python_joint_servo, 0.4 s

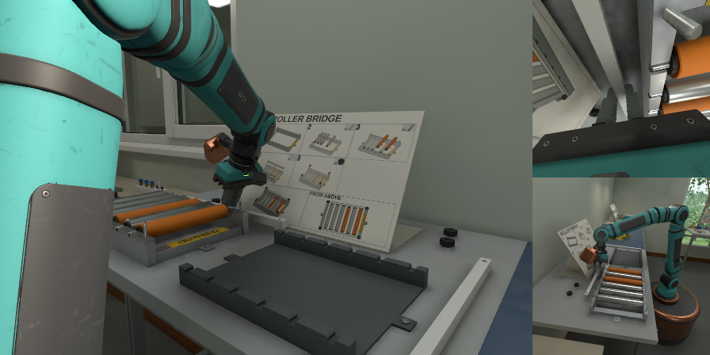R joints -11 9 100 24 61 -70, 751 212 33, 13 39 -91, -94 33 0, 15. Camera 14 -207 248, 91 39 -16, 39 -92 -1
arm.servo_j([-0.189, 0.151, 1.737, 0.417, 1.070, -1.216])
arm.gripper.move(0.015)

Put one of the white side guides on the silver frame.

arm.servo_j([-0.233, 0.136, 1.639, 0.388, 1.158, -1.124])
arm.gripper.move(0.000)
